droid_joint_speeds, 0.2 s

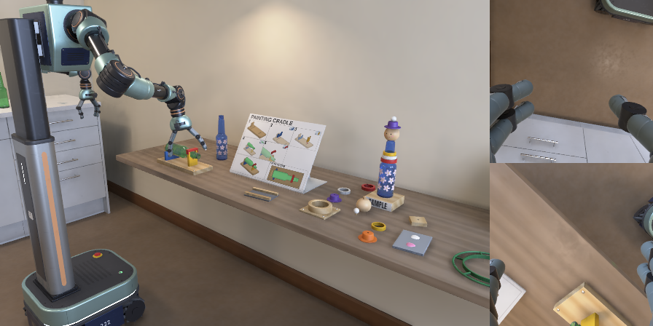R joints -28 56 115 38 -73 -111, 338 -446 165, 14 -14 -98, -69 69 -20, 126, tips 0 -75 146, 12 74 147, -12 74 147. L joints -24 64 114 58 -79 31, 335 437 200, 0 0 -100, -99 -16 0, 73, tips 0 46 145, 12 -45 147, -12 -45 147. Torso joints 845. Base. Camera -652 -1732 605, 69 66 -30, 69 -72 0

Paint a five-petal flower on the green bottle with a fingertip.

[0.00, 0.00, 0.01, 0.00, 0.00, 0.00, 0.00, 0.000, 0.000, 0.000, 0.000, 0.000, 0.000, 0.000, 0.000, 0.000, -0.01, 0.03, 0.00, 0.02, 0.02, 0.01, 0.42, 0.000, 0.000, 0.000, 0.000, 0.000, 0.000, 0.000, 0.000, 0.000, 0.000, -0.055, 0.241, -0.01]
